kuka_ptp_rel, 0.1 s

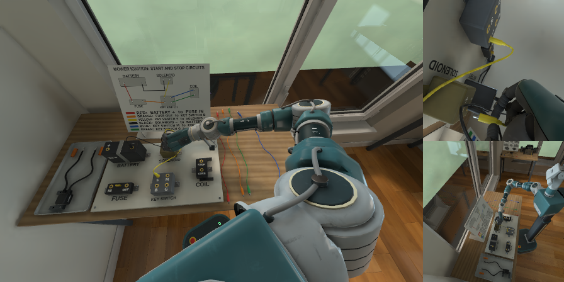R joints 54 57 -86 110 -39 8 24, 512 -26 120, 82 40 -41, -44 90 2, 0, tips 17 36 106, 20 56 108, 7 45 63, -10 43 56, -22 42 51. Torso joints 758. Base. Head -29 57. Camera 114 -38 645, 47 -26 -84, -48 -88 0

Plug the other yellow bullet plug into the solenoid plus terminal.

PTP_REL {A1 -1.15, A2 -0.29, A3 0.89, A4 -0.59, A5 0.07, A6 0.37, A7 -0.73}
